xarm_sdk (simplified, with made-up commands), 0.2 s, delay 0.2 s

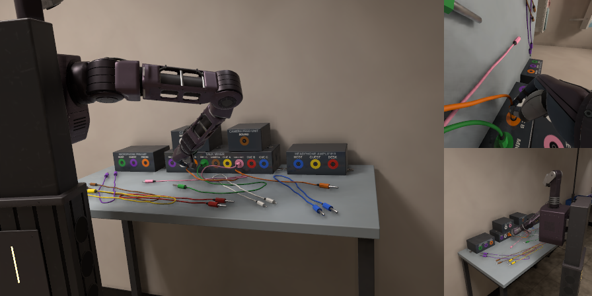R 489 -254 45, 75 -19 -63, 25 97 0, 0, tips 13 31 104, 14 45 105, 6 36 58, -9 34 52, -18 33 46. Base. Camera -843 -547 363, 97 12 -19, 10 -99 -8
arm.set_servo_cartesian([489.3, -254.1, 45.5, -179.9, 50.7, 165.8])
arm.set_gripper_position(0)
arm.move_thumb(13.3, 31.1, 103.8)
arm.move_index(13.9, 44.6, 104.7)
arm.move_middle(5.7, 36.4, 57.9)
arm.move_ring(-8.5, 34.0, 51.7)
arm.move_little(-17.5, 33.5, 46.5)
base.move(0.0, 0.0, 0.0)

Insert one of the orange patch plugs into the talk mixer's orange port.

arm.set_servo_cartesian([510.8, -263.4, 45.5, -179.8, 50.9, 165.5])
arm.move_thumb(14.2, 44.3, 98.8)
arm.move_index(16.7, 31.6, 98.8)
arm.move_middle(5.7, 37.5, 54.3)
arm.move_ring(-8.4, 34.9, 48.6)
arm.move_little(-17.8, 34.3, 44.3)
